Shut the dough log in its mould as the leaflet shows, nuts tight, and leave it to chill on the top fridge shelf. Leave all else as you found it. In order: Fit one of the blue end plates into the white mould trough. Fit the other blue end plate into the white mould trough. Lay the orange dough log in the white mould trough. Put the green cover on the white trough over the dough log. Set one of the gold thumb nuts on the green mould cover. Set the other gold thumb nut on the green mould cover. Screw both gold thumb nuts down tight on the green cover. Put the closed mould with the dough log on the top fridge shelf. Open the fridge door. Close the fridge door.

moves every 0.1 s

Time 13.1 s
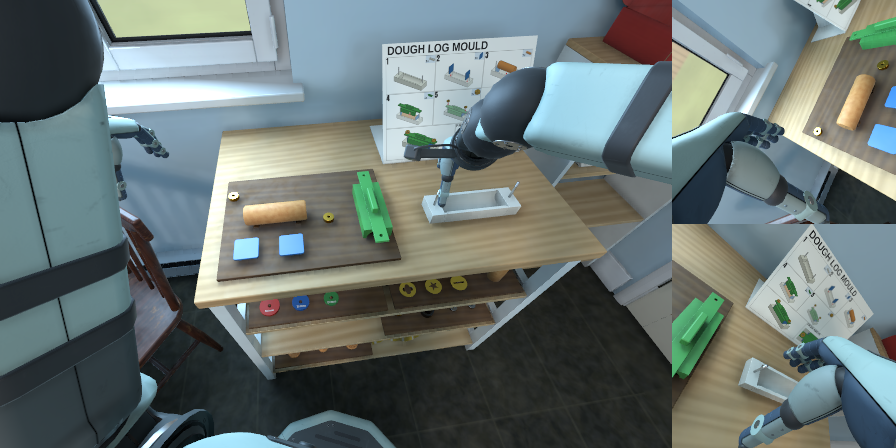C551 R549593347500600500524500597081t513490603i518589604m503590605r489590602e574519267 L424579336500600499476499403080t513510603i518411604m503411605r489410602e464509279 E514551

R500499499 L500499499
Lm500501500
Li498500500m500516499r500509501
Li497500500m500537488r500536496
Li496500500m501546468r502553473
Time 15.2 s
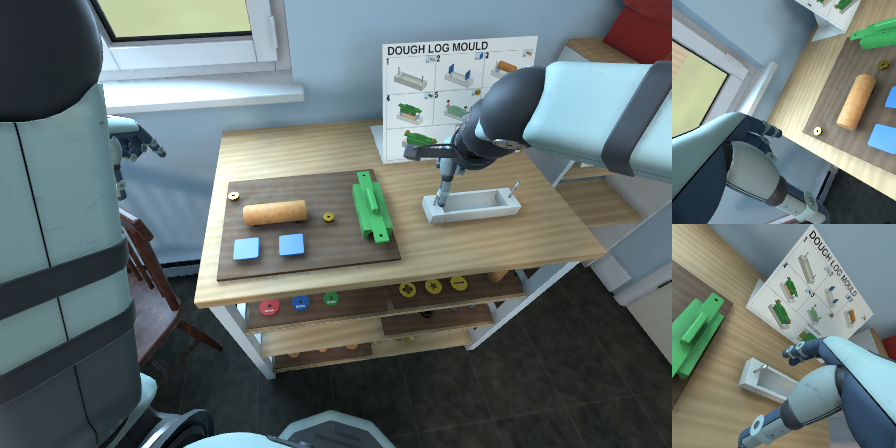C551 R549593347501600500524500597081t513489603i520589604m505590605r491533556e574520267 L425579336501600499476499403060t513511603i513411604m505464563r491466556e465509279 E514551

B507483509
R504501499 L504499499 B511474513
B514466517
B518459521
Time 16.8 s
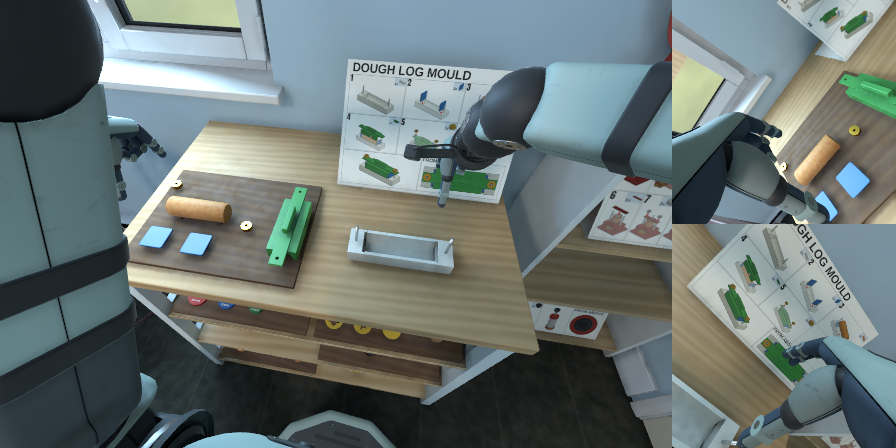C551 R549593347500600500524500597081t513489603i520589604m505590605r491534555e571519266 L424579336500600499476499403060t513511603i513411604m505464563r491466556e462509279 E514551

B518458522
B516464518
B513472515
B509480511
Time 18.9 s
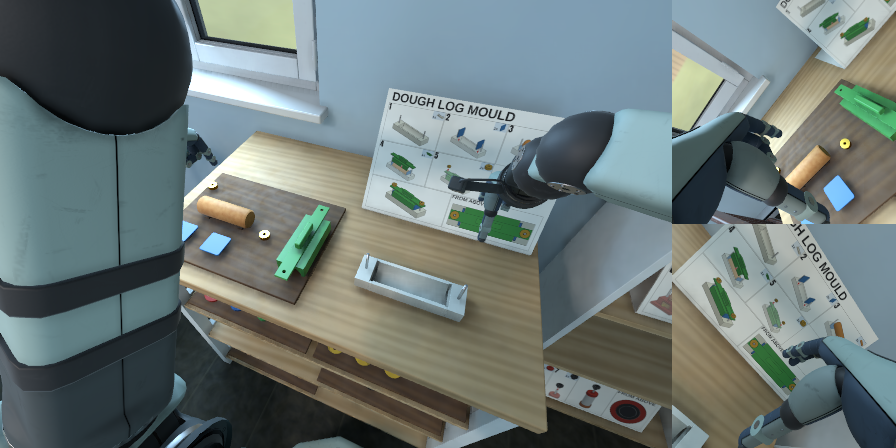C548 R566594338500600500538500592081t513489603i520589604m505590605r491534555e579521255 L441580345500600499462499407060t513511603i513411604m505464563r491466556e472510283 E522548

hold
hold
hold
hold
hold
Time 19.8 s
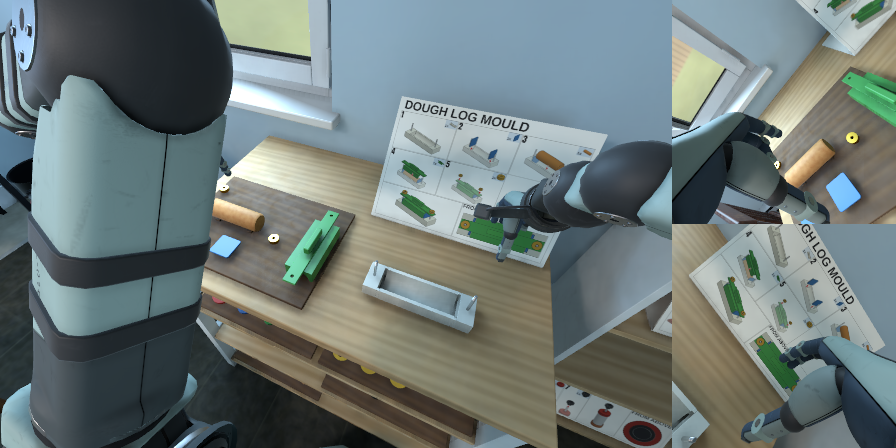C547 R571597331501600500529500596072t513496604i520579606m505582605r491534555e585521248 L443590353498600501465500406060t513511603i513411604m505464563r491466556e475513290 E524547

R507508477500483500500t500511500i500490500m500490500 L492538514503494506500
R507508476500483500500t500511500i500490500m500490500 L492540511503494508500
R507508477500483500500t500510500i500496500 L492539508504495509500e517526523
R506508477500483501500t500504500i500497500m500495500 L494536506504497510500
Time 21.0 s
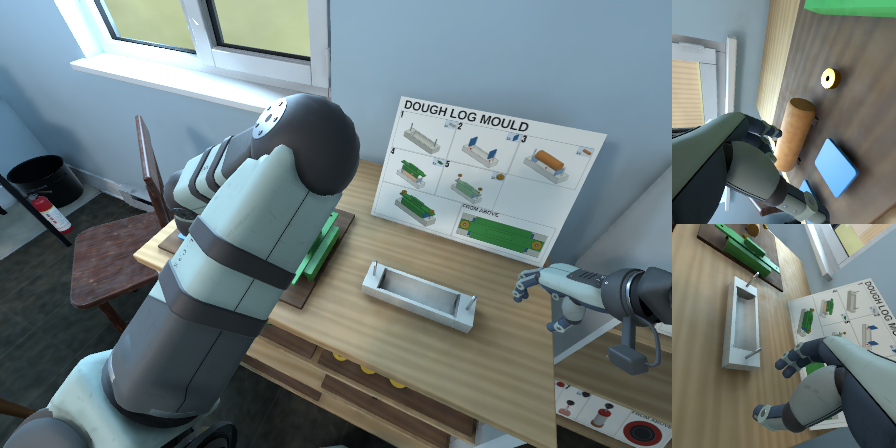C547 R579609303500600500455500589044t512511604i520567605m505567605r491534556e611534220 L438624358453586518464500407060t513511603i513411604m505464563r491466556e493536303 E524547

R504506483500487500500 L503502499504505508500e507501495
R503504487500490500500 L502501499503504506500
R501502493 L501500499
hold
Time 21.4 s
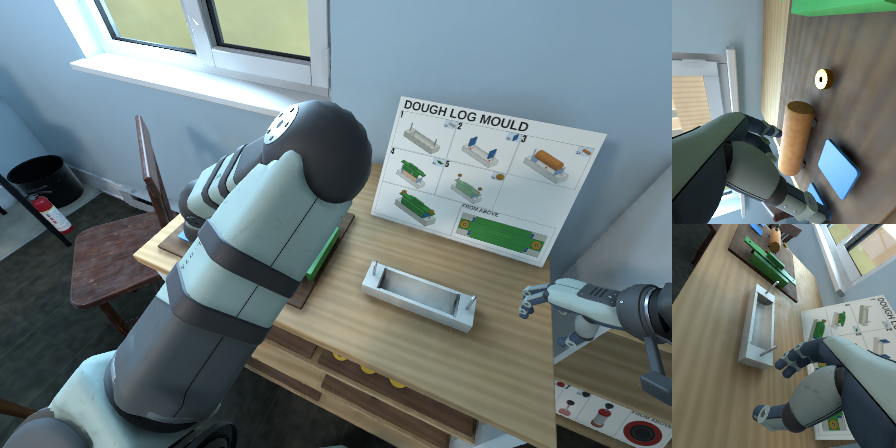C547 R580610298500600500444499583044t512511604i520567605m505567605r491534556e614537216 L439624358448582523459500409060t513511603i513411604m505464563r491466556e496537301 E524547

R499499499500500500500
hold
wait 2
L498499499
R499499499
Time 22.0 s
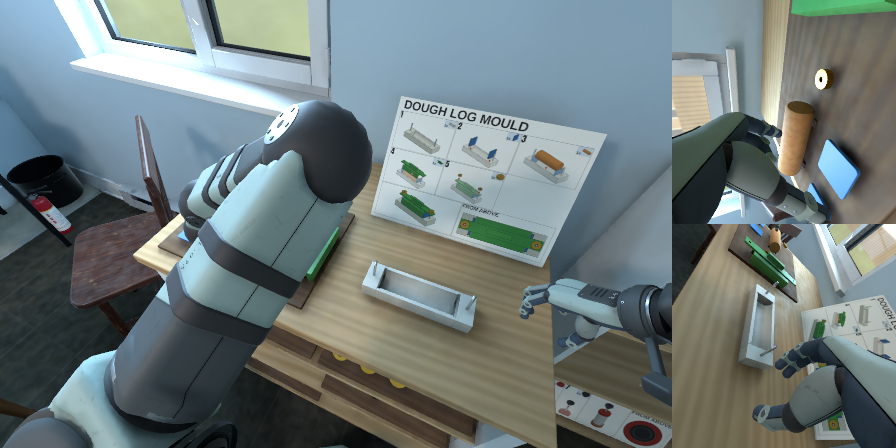C547 R580610298500600500444499583044t512511604i520567605m505567605r491534556e614537215 L439624358448582523459500409060t513511603i513411604m505464563r491466556e496536301 E524547

hold
hold
hold
L498500499e498498501
L495501499500499500500e493495502
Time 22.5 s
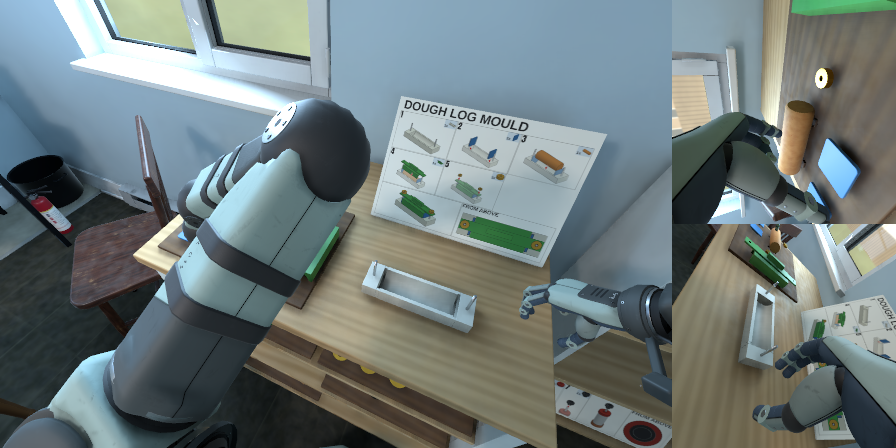C547 R580610298500600500445499583044t512511604i520567605m505567605r491534556e614537215 L439624358448582523459500409060t513511603i513411604m505464563r491466556e495536302 E524547

L490502498500498501500e486490504
L486503497500498501500e477485506
L484504496499497501500e467480506
L486506495499497501500e459478505
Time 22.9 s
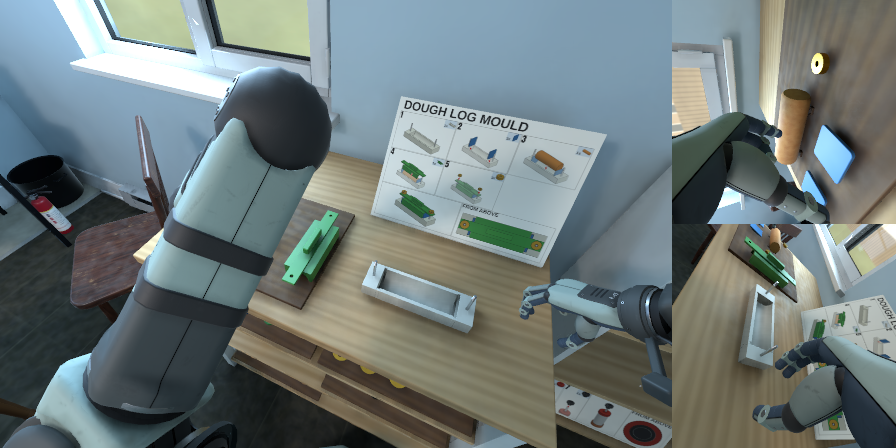C547 R580610298500600500444499583044t512511604i520567605m505567605r491534556e614537215 L434626357446581521462499407060t513511603i513411604m505464563r491466556e485530304 E524547

L490505495499499501500e452477503
L496503496e448479500
L501501498e447482497
L506498500500501499500e451487495
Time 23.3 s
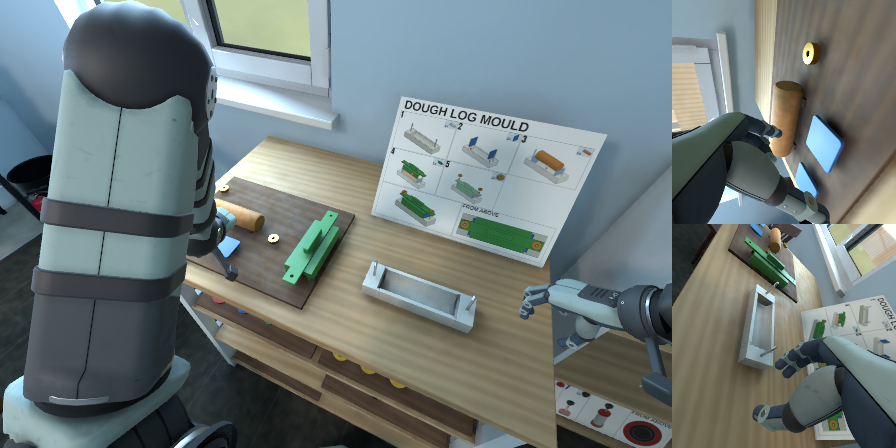C547 R580610298500600500444499583044t512511604i520567605m505567605r491534556e614537215 L432628355445581520463497407060t513511603i513411604m505464563r491466556e463520304 E524547

L508495502501502498500e456492494
L508494503502503499500e465495495
L506494502e475498496
L504496501501501499500e486499498
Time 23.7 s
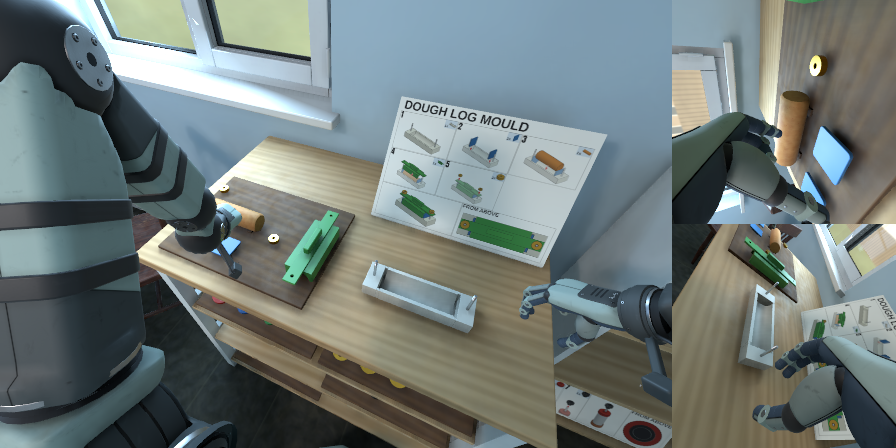C547 R581610298500600500444499583044t512511604i520567605m505567605r491534556e614537215 L436626357447582523460499409060t513511603i513411604m505464563r491466556e447518301 E524547

Le495500500
L500499499500500500500
hold
hold
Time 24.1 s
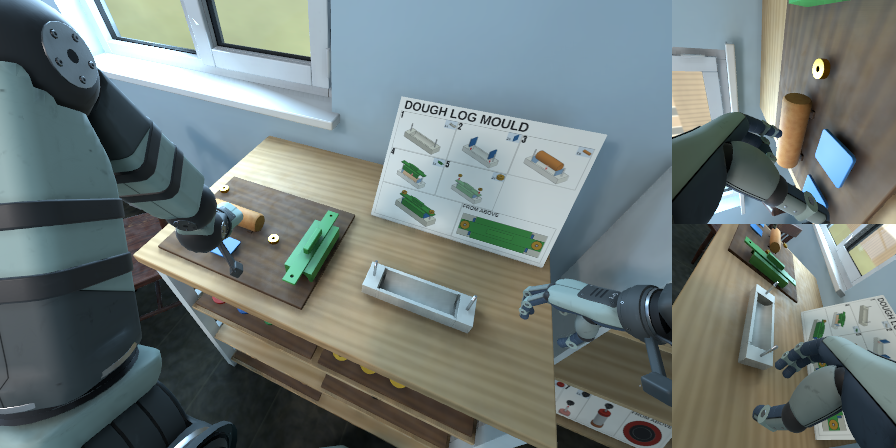C547 R580610298500600500445499583044t512511604i520567605m505567605r491534556e614537215 L437625357448582523459500409060t513511603i513411604m505464563r491466556e446518301 E524547

L500510499t500498501i500502501
L501521499t500495501i500505501
L501528500500501500500t500492501i500508501
L501528500t500489501i500507501
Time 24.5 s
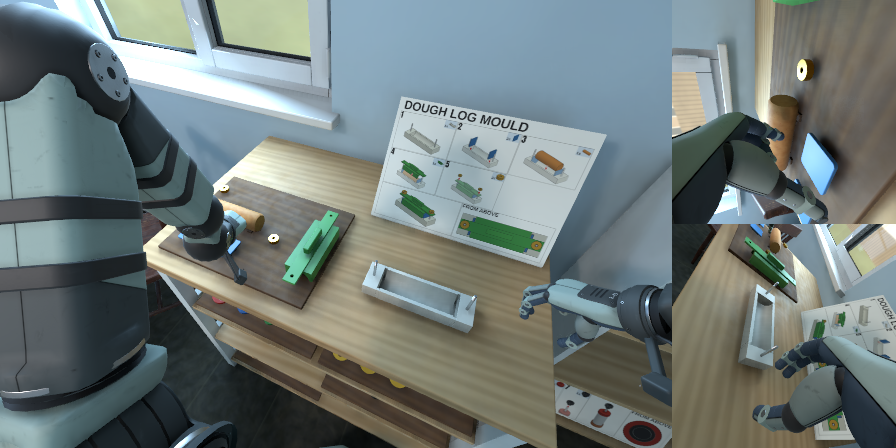C547 R580610298500600500445499583044t512511604i520567605m505567605r491534556e614537216 L437633357448582523459499409053t513507604i513418606m505464563r491466556e447523307 E524547

L501521499i500501499
R499499498 L500513499501500500500t500497499i500498498
hold
Lt500499499
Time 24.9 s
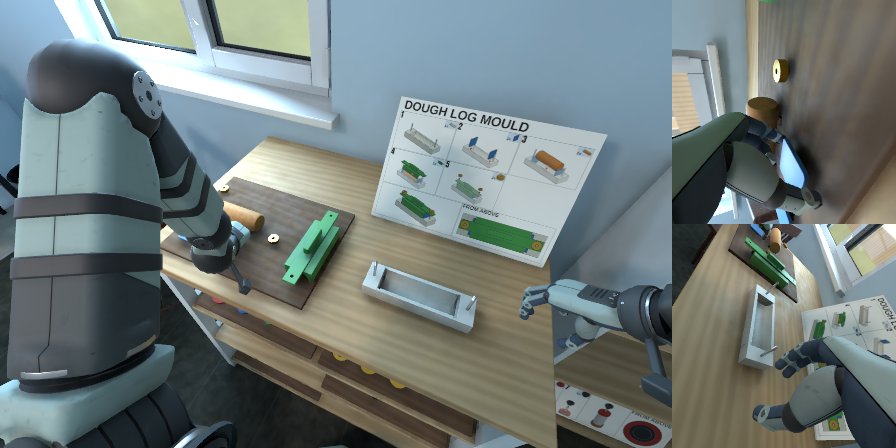C547 R580610298500600500444500583044t512511604i520567605m505567605r491534556e614537215 L437639357447582524459500409043t513499605i513422607m505464563r491466556e448529312 E524547

L500499499i500502500
Lt500496501i500505501m500500499
Lt499500500i499503500
hold
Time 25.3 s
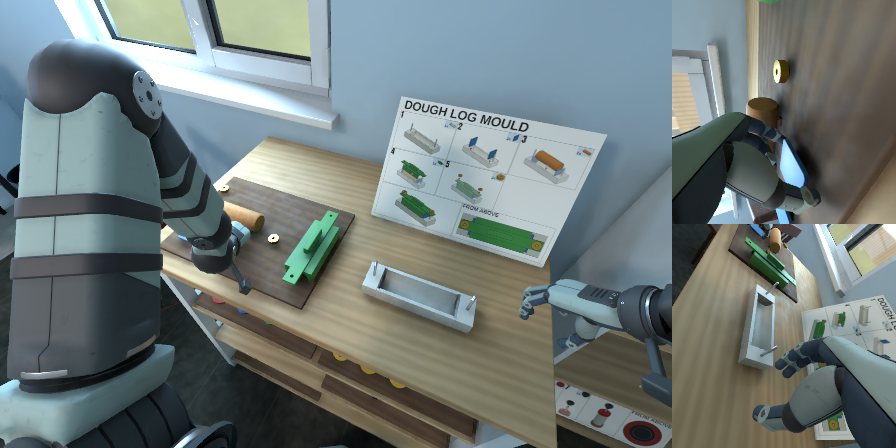C547 R580610298500600500445499583044t512511604i520567605m505567605r491534556e614537215 L437639357448582524459500409039t513496605i513424606m505464563r491466556e449529312 E524547

Lt500501500i500499500
Lt500496500i500502500
Li500504500
hold
Lt500497500i500504500
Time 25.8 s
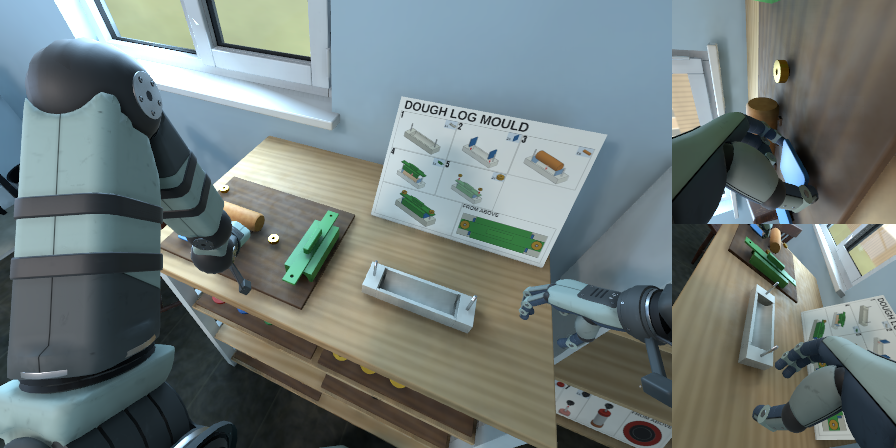C547 R580610298500600500445500583044t512511604i520567605m505567605r491534556e614537215 L437639357448582524459500409034t512493605i513428605m505464562r491466556e449529312 E524547

Lt500497500i500504500
Lt500497500i500504500
Lr500500499
Lt501493500i501507500m500500498r500500498
Lt501489499i501511499m501500497r500500497
hold
L499496499t501488499i501512499m500500497r500500498
L499490499r500500498
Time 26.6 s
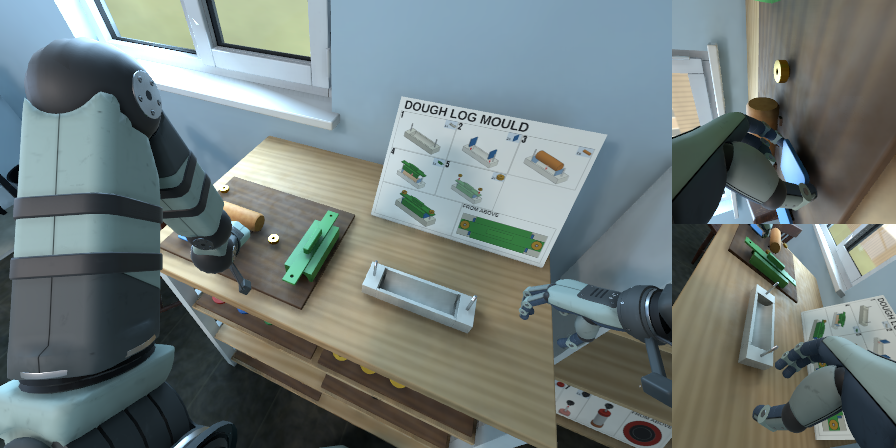C547 R580610298500600500444500583044t512511604i520567605m505567605r491534556e614537215 L437639357448582524459500409032t513492604i513430605m506464559r491466553e448528311 E524547

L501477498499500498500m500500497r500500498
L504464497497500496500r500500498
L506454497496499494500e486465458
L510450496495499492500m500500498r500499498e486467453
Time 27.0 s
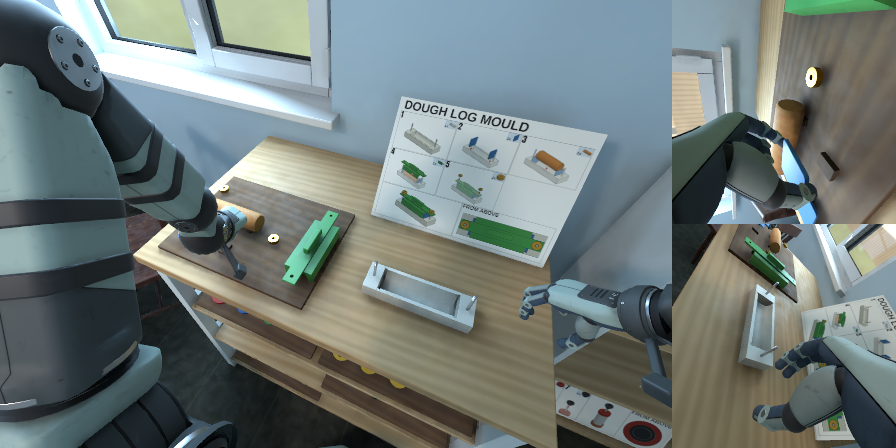C547 R580610298500600500444500583044t512511604i520567605m505567605r491534556e614537215 L439625356452585521459499409032t513492604i513430605m505464556r491466550e444517299 E524547

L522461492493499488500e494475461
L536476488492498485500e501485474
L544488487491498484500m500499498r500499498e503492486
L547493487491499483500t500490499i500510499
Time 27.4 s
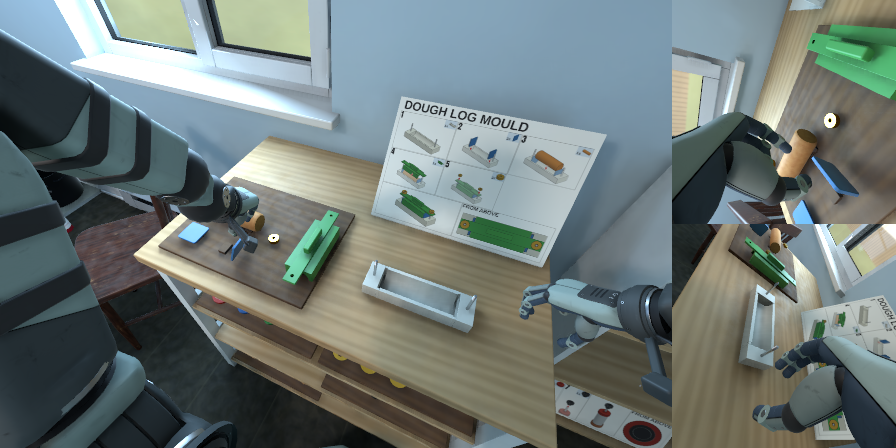C547 R580610298500600500445499583044t512511604i520567605m505567605r491534556e614537216 L454614352470595510461497408016t514481604i514441605m505463554r491465548e443509287 E524547

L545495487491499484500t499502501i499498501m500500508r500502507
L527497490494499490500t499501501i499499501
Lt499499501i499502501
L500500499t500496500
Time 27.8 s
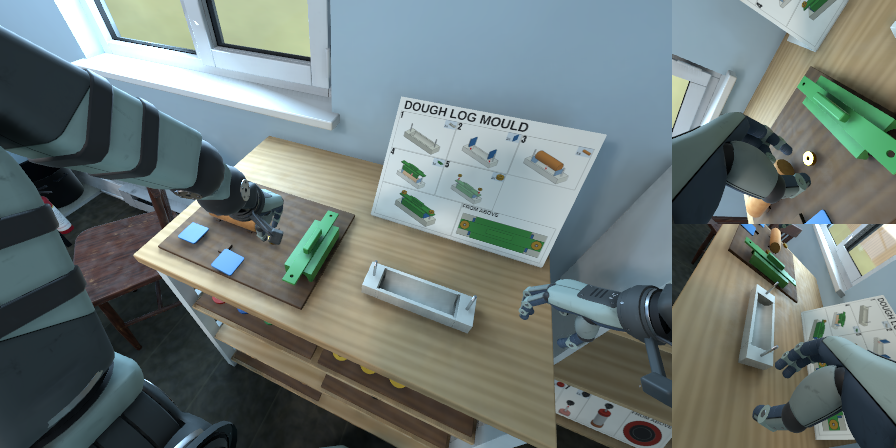C547 R580611298500600500445499583044t512511604i520567605m505567605r491534556e614537216 L466613348484599501461495408014t513480605i513442606m505464561r491467555e443508285 E524547

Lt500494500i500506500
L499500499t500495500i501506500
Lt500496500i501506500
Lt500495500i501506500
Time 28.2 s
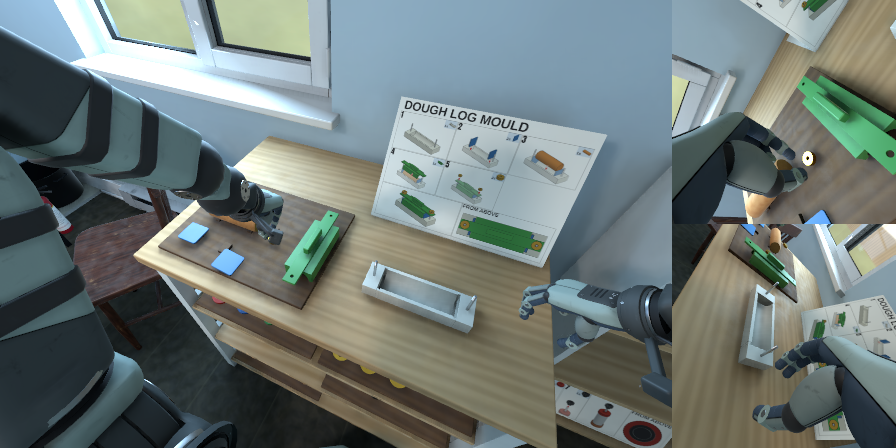C547 R580611298500600500445500583044t512511604i520567605m505567605r491534556e614537215 L466613348485599501461495408005t513474605i513449606m505463562r491467555e443508285 E524547

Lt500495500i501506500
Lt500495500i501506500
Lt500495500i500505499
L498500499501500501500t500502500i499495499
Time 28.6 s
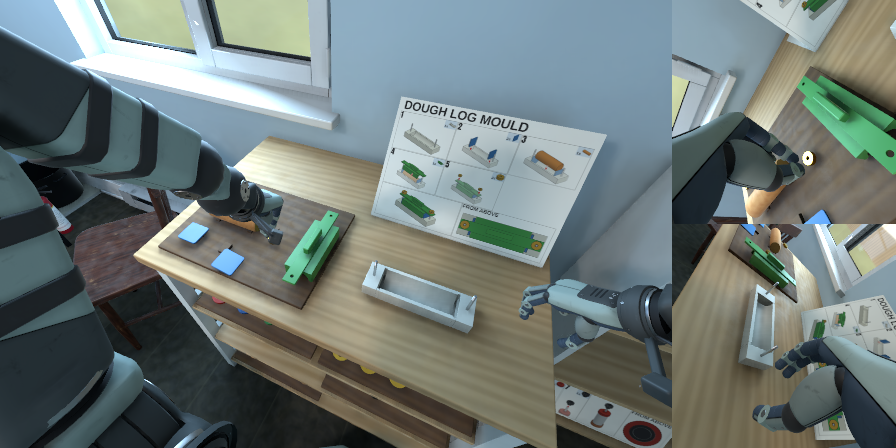C547 R580610298500600500445499583044t512511604i520567605m505567605r491534556e614537215 L466613348485599501461495408000t513468605i514457606m505463562r491467555e443508285 E524547

L496502499502500503500t500507500i499490500
L493505498503501506500t500510500i499487500
L489507498505501510500t500511500i499487500
L487509498506501512500t500511500i499488500
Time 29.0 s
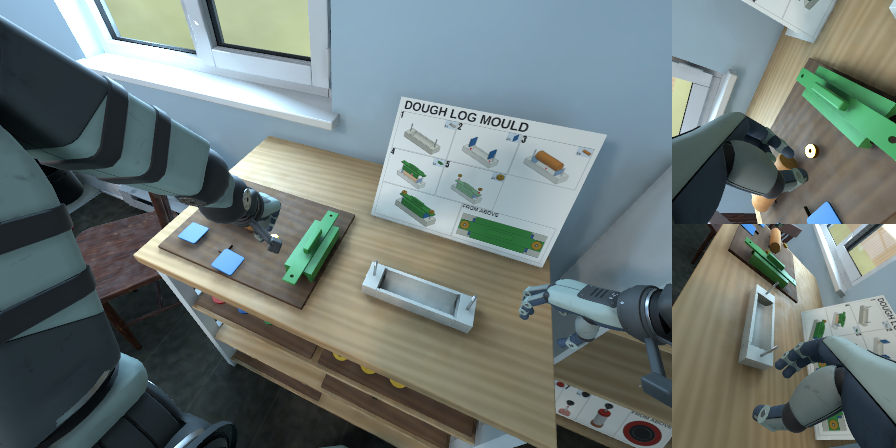C547 R580610298500600500445500583044t512511604i520567605m505567605r491534556e614537215 L463615348476597506461496408011t513477605i513444605m505463562r491467555e448508286 E524547

L487510497507501512500t500512500i500488500
L486510497507501512500t500512500i500489500
L486510498506501512500t500512500i500489500
L486510498506501511500t500511500i500489500
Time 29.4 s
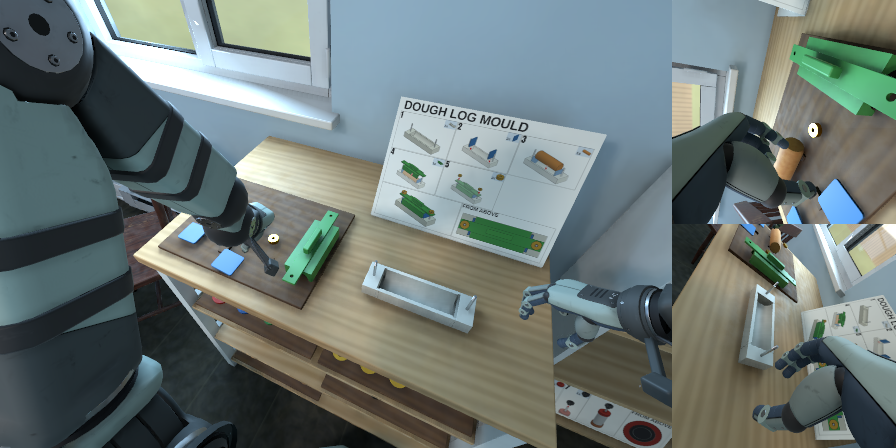C547 R580611298500600500445499583044t512511604i520567605m505567605r491534556e614537215 L458618348461591514460497408029t513490605i513431606m505463562r491467555e457510290 E524547

L486510498507501512500t500511500i500489500
L485511497506501512500t500510500i500491500
L485512498506501510500
L485512498505501508500
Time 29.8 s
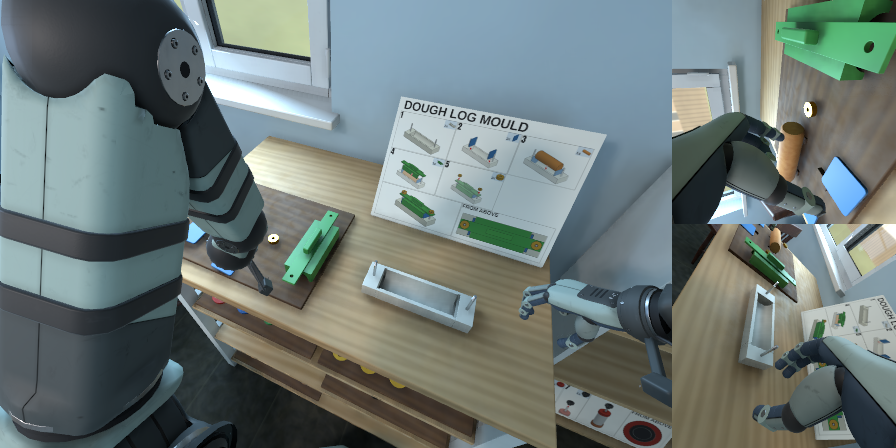C547 R580611298500600500445499583044t512511604i520567605m505567605r491534556e614537216 L450623347445580524459499409051t513505605i512417606m505463562r491467555e469516296 E524547

L486510498504501507500
L487509498503501506500
L487509498503501505500
L488509498502501504500
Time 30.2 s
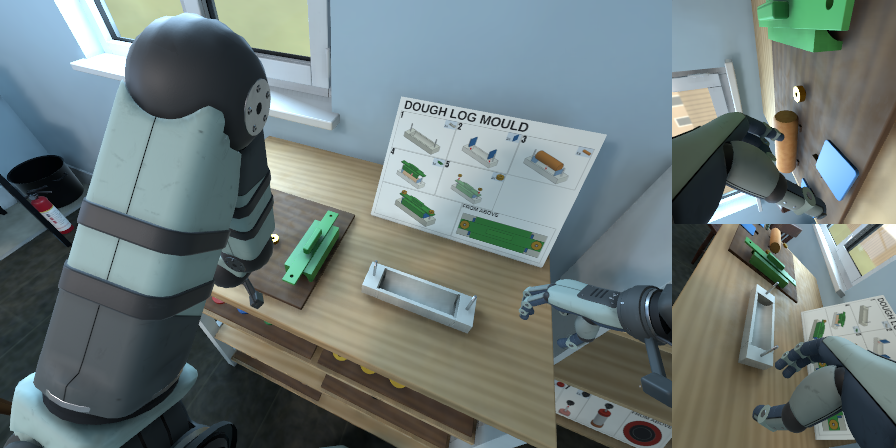C547 R580610298500600500445499583044t512511604i520567605m505567605r491534556e614537215 L444627347438573529457500409052t513505605i513417606m505463562r491467555e477523302 E524547

L490507499502500503500
L494504499501500502500
L497501499
hold
